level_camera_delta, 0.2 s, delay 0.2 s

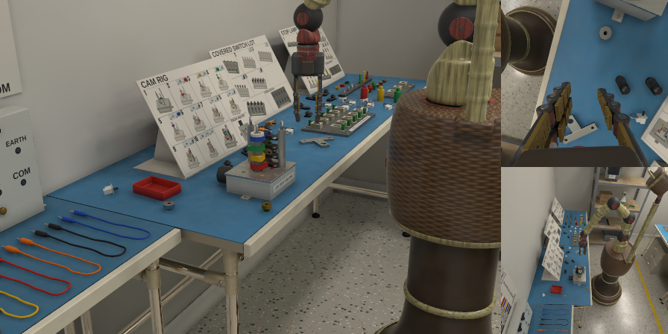R 157 474 1674, 0 100 -2, -99 1 13, 42. Base. Camera 615, -1 35 93, 100 2 0

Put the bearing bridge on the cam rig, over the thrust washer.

R546559606502456500500 B500500500
